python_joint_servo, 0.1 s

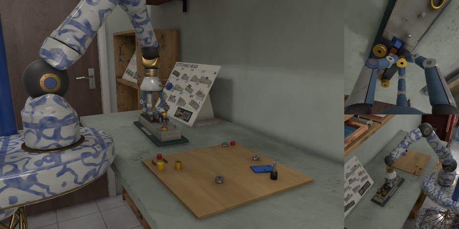R joints -6 33 33 105 -23 48 -127, 443 236 90, -1 0 -100, -100 4 1, 20, tips 0 -17 146, 16 8 146, -16 10 146. Torso joints 588. Base. Camera 39 -784 351, 42 87 -24, 90 -44 -1
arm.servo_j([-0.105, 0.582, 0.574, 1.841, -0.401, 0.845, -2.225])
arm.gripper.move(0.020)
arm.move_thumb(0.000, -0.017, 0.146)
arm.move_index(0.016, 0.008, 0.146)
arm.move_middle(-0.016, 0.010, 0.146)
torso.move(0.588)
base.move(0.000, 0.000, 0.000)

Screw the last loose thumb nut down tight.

arm.servo_j([-0.204, 0.551, 0.444, 1.841, -0.309, 0.825, -1.801])
arm.gripper.move(0.004)
arm.move_thumb(0.000, -0.003, 0.139)
arm.move_index(-0.003, -0.001, 0.135)
arm.move_middle(0.002, -0.002, 0.136)
